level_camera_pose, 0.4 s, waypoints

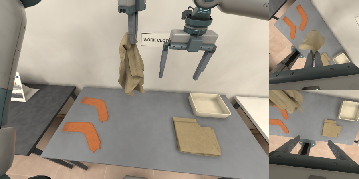R 180 267 350, 0 100 0, 100 0 -10, 128. L -7 196 541, 0 100 0, 59 0 81, 6. Base. Head 6 45. Camera 1658, 0 71 71, 100 0 0
R545567337500600500600500490128 L498549385500600500559500581006 B500500500 E500500

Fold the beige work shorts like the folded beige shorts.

hold
